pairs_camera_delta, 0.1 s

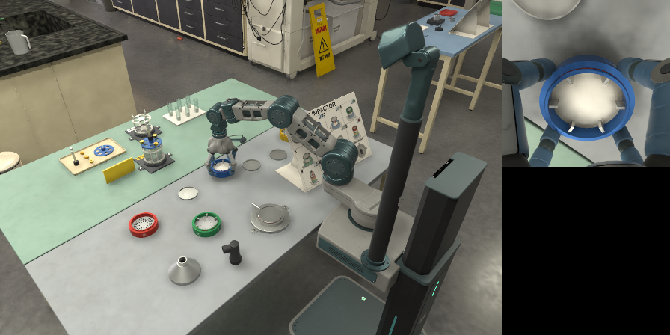R -127 -7 1719, 2 80 61, -71 44 -55, 99, tips 0 -58 157, 59 0 157, 0 60 157, -59 0 158. Base. Camera 1063, -2 -80 -61

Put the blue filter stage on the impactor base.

position x=+7 y=-13 z=-24 grip=-15 thumb thumb_x=+0 thumb_y=+18 thumb_z=-2 index index_x=-29 index_y=+0 index_z=-5 middle middle_x=+0 middle_y=-30 middle_z=-5 ring ring_x=+29 ring_y=+0 ring_z=-5 | base forward=+0 left=+0 turn_left=+0.0
